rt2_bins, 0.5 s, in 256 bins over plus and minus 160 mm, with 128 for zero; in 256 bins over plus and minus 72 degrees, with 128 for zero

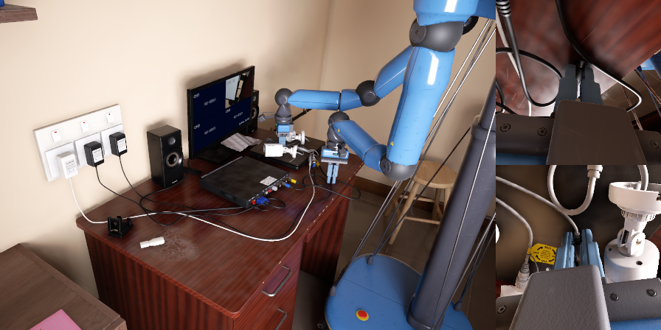R 591 -27 37, -2 -1 -100, -58 81 0, 10. L 327 53 14, -7 14 -99, -91 -42 0, 9. Base. Camera -55 1230 708, 48 -74 -48, -83 -56 3

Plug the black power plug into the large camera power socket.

0 127 126 173 128 128 130 255 128 128 128 128 128 128 255 128 128 128
